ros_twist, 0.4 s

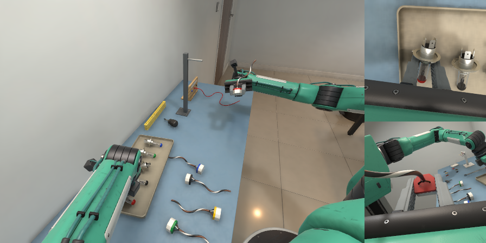R 558 90 1038, -73 65 19, 61 76 -23, 31. L 439 580 825, 17 17 -97, 71 -70 0, 20. Camera 102 514 1353, 73 -30 -62, -39 -92 -1

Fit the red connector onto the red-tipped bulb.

right_twist: {linear: {x: 0.000, y: 0.000, z: 0.000}, angular: {x: 0.00, y: 0.00, z: 0.00}}
right_gripper: {position: 0.000}
left_twist: {linear: {x: 0.002, y: -0.012, z: 0.098}, angular: {x: -0.03, y: -0.01, z: -0.04}}
left_gripper: {position: 0.000}
